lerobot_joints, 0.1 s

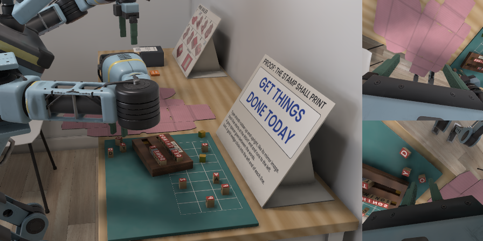R joints 124 40 -91 129 -89 90 52, 389 -138 56, 1 0 -100, -61 79 -1, 30. L joints 137 26 -72 86 103 -115 65, 519 137 273, 0 0 -100, 0 -100 0, 110. Torso joints 325. Base. Camera 74 -1271 620, 38 83 -41, 91 -42 1
{"right_j1.pos": 124.2, "right_j2.pos": 40.3, "right_j3.pos": -90.6, "right_j4.pos": 129.2, "right_j5.pos": -89.3, "right_j6.pos": 89.6, "right_j7.pos": 51.6, "right_grip.pos": 28, "left_j1.pos": 137.0, "left_j2.pos": 26.3, "left_j3.pos": -71.5, "left_j4.pos": 86.3, "left_j5.pos": 102.5, "left_j6.pos": -115.1, "left_j7.pos": 65.0, "left_grip.pos": 100, "t1.pos": 325.0, "forward.pos": 0.0, "left.pos": 0.0, "turn_left.pos": 0.0}

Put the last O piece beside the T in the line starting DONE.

{"right_j1.pos": 123.3, "right_j2.pos": 40.3, "right_j3.pos": -91.2, "right_j4.pos": 129.2, "right_j5.pos": -90.6, "right_j6.pos": 89.1, "right_j7.pos": 51.5, "right_grip.pos": 28, "left_j1.pos": 137.0, "left_j2.pos": 26.2, "left_j3.pos": -71.5, "left_j4.pos": 86.3, "left_j5.pos": 102.5, "left_j6.pos": -115.1, "left_j7.pos": 65.0, "left_grip.pos": 100, "t1.pos": 325.0, "forward.pos": 0.0, "left.pos": 0.0, "turn_left.pos": 0.0}
